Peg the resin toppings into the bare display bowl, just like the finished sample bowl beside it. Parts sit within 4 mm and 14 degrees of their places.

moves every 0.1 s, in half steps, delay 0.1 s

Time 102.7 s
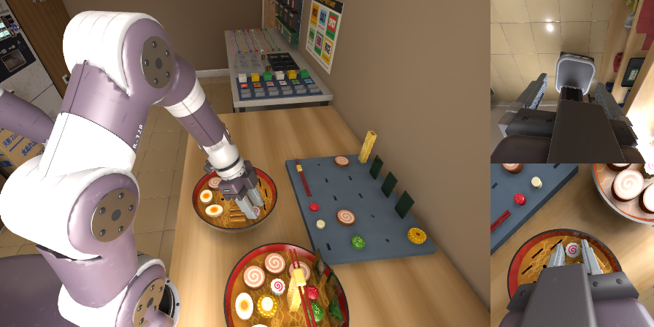C542 R503622348540590482460500408034e465514318 L394625361500600500600500491094e374513323

R536444493500492500500
R563450490500486500500
R587458489500482500520
R598466489500480500500
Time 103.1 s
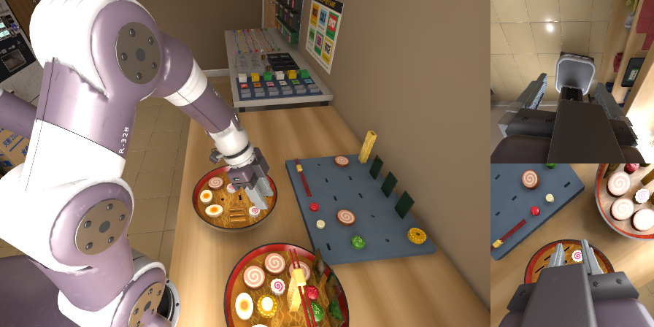C542 R511612347540590485466500406034e466511312 L394625361500600500600500491094e374513323

R602474486499478497500
R604478487499478497500
R604482487499478497500
R602486486499476497500
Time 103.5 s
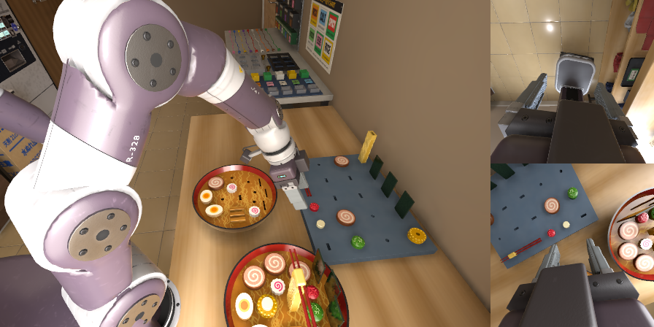C542 R536606345542591493483500401054e476511309 L394625361500600500600500491094e374513323

R602490486501476498500
R604492487501478498500
R604496487499478497500
R603500489499478497500
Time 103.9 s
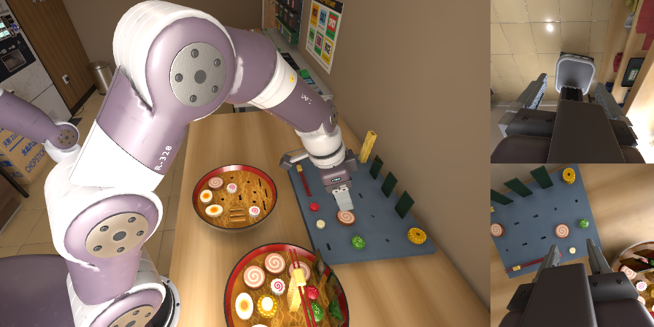C542 R556604343542591499498500400054e485513308 L394625361500600500600500491094e374513323

R603504489501476498500
R601510488501476498500
R599516487501478498500
R598522489501478498500
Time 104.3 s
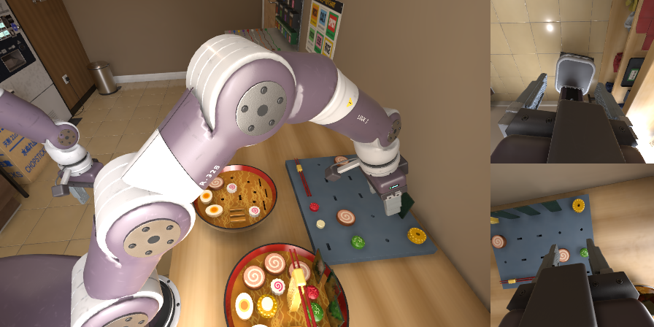C542 R579605341542591506516500401054e500522308 L394625361500600500600500491094e374513323

R595532489501478498500
R588548490501480498500
R574562491499484497500
R547574494499490497500
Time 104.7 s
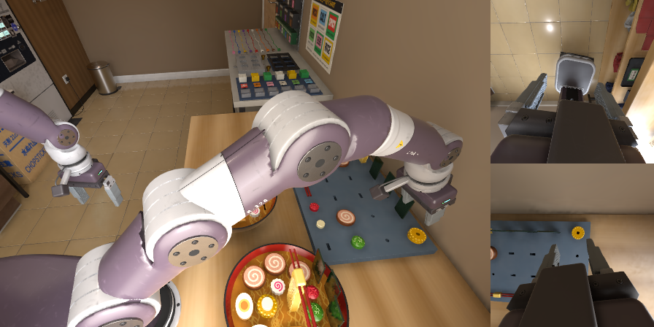C542 R600613338539591513531500405054e516537308 L394625361500600500600500491094e374513323

R524574498501494498500
R508554498
R499532497
R497514498
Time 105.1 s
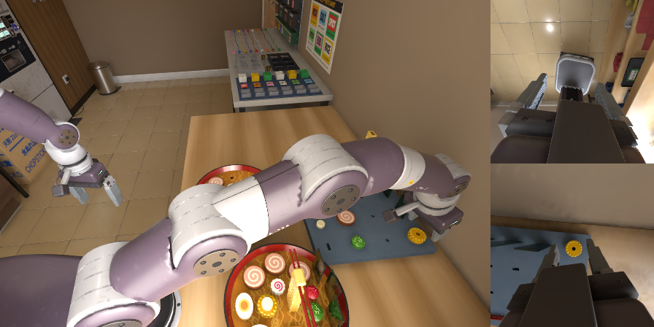C542 R607628338539591515537500407054e523551308 L394625361500600500600500491094e374513323

R497504501
hold
hold
hold
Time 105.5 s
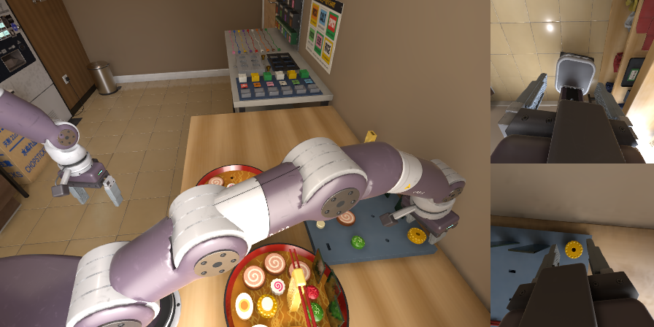C542 R607630338539591515536500407054e523552308 L394625361500600500600500491094e374513323

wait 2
R497512496
R497524496
R499526497
R499520497
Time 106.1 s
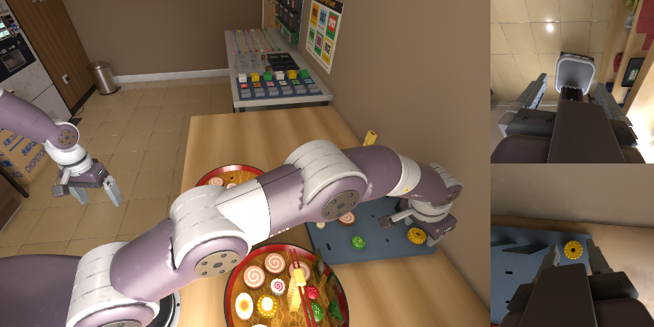C542 R607633338539591515536500407054e524554308 L394625361500600500600500491094e374513323

R497510498
hold
hold
R498496499500500500460
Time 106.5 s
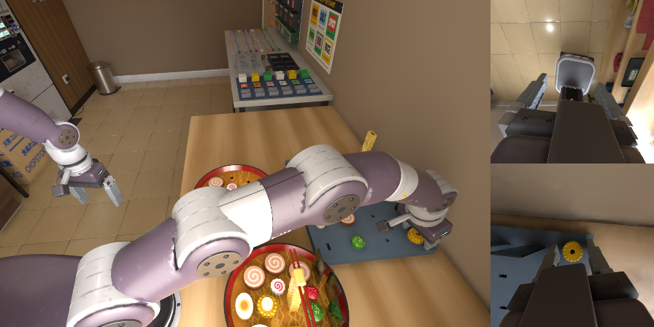C542 R607636338539591515536500407054e524555308 L394625361500600500600500491094e374513323

R498496499500500500460
R498498499501500498460
hold
R499494497
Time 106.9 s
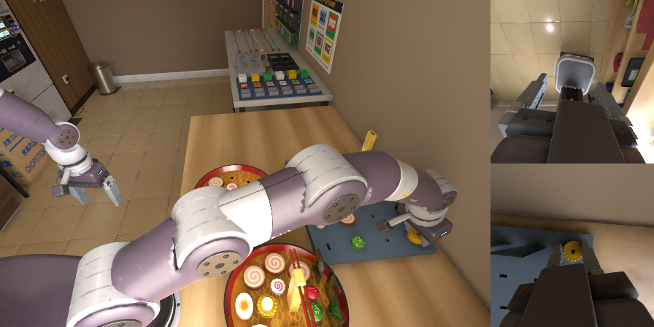C542 R607636338540591515536500407036e524554308 L394625361500600500600500491094e374513323

R499478497
R494460499
R478450502
R459448507
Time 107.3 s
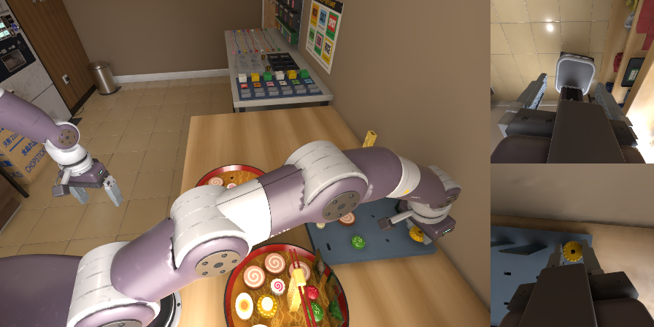C542 R607632338540591515536500407036e523552308 L394625361500600500600500491094e374513323

R431456512
R408464517499500502500
R398472518
R395478519
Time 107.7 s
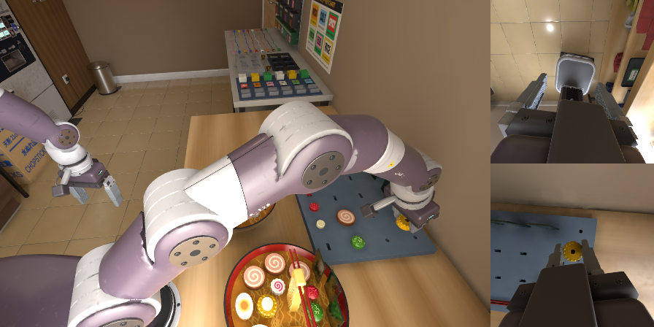C542 R590622341541590515536500407036e510532309 L394625361500600500600500491094e374513323

R394482521
R392484520
R393486518
R393488518
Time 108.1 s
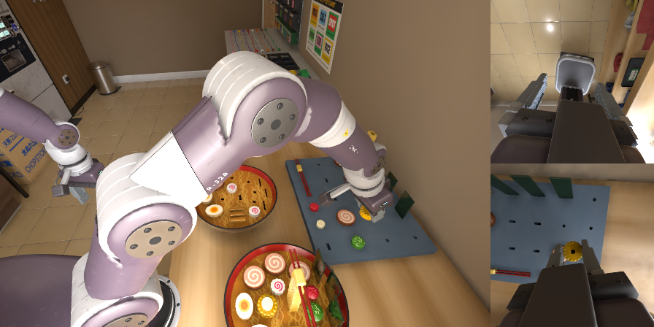C542 R570618345540590515536500407036e499523309 L394625361500600500600500491094e374513323

R392490520
R391490522
R391492522
R392492520
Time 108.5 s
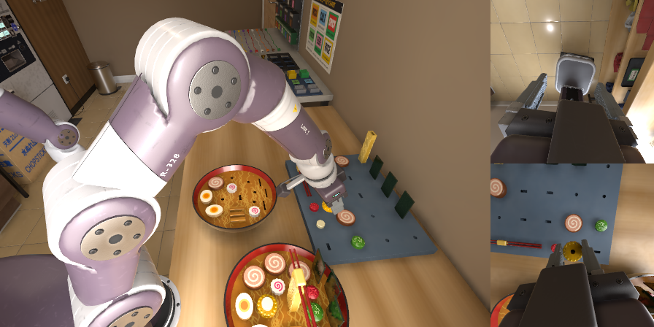C542 R547616349540590515536500407036e485516309 L394625361500600500600500491094e374513323

R390494521e441482494
R390496521e446484495
R391496522
R392496520
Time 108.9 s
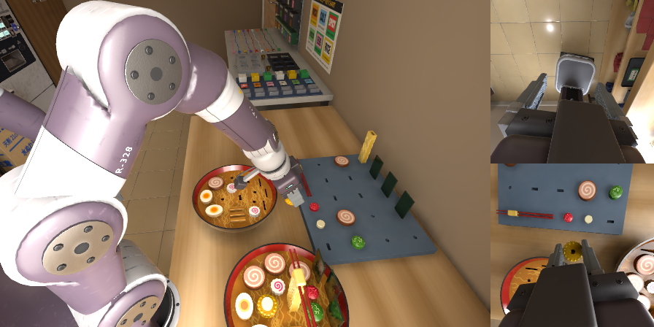C542 R524615353540590515536500407036e471512307 L394625361500600500600500491094e374513323

R391498519
R392500520e461496501
R391502522e468496505
R396504522501500503500e466500508
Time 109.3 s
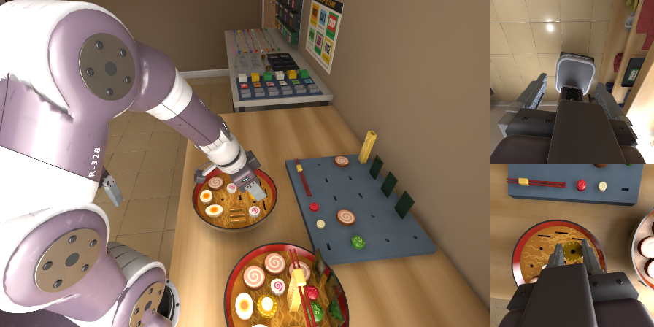C542 R501614358540590515536499407036e461511305 L394625361500600500600500491094e374513323

R411508516e473502512
R429512513
R459520507
R487524502
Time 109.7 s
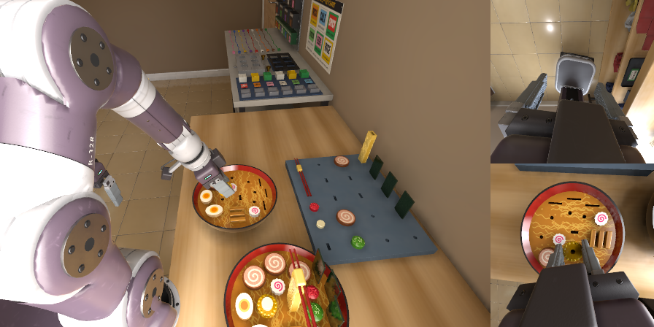C542 R482616361540590515536500407036e455511308 L394625361500600500600500491094e374513323

R499516502
hold
R499498497
hold
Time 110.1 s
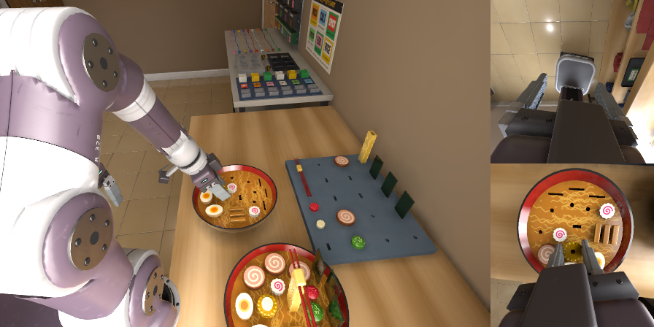C542 R481620362539591515536500407036e455513310 L394625361500600500600500491094e374513323

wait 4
R500498500
hold
hold
hold
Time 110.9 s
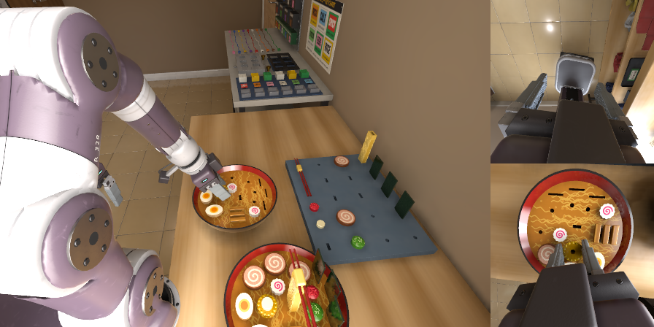C542 R481620362539591515536500407036e455513310 L394625361500600500600500491094e374513323

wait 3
R499500497
R498504495501500498500
R498506495
R498508495
R499510497
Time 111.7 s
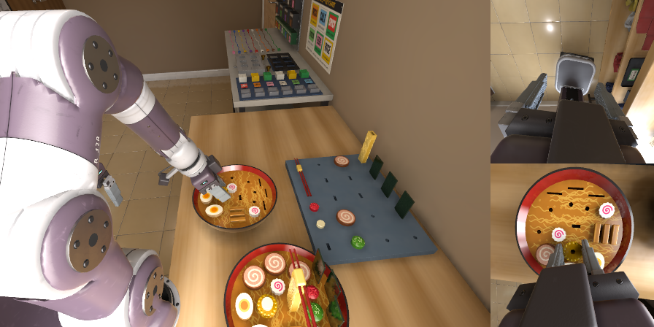C542 R480621361540590515536500407036e455513310 L394625361500600500600500491094e374513323

R499510497
R499508497501500498500
R500508500
R500508500
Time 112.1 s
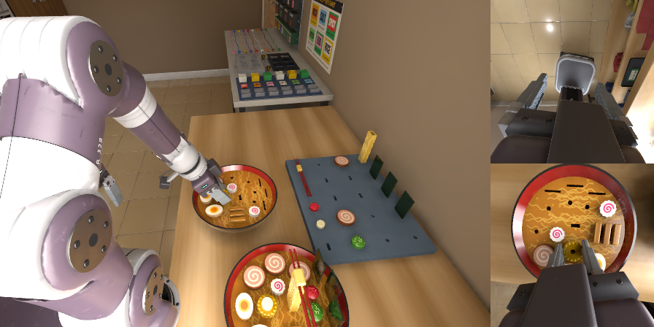C542 R481623361541590516536500407036e455515311 L394625361500600500600500491094e374513323

R499508497
R499506497
hold
hold
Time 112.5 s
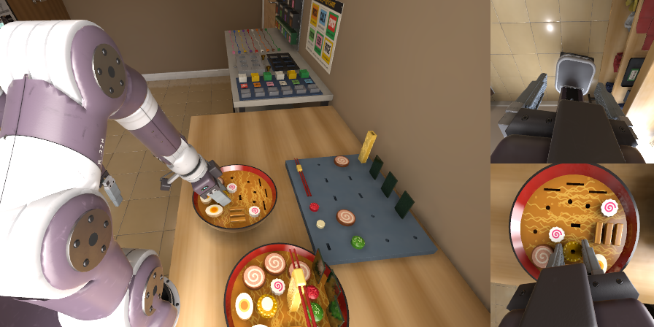C542 R481624361541590516536500407036e455516312 L394625361500600500600500491094e374513323

hold
R500498500
hold
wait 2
R499498497500500500510
